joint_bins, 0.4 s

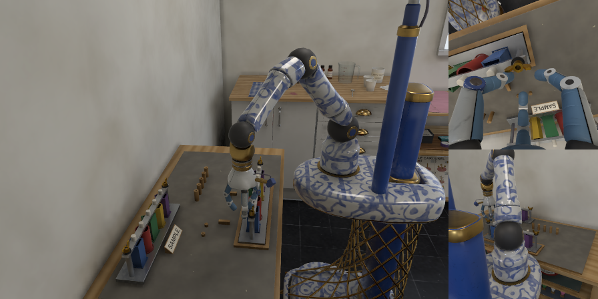R joints -32 32 22 92 -13 57 14, 391 370 1022, 0 1 -100, 72 69 1, 40, tips 0 -26 145, 26 15 147, -26 15 147. Torso joints 590. Base. Camera 270 1263 1681, 17 -88 -45, -98 -17 -4

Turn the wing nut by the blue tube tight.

114 131 129 123 126 130 143 80 128 125 129 128 128 128 128 128 128 128 128 128 128
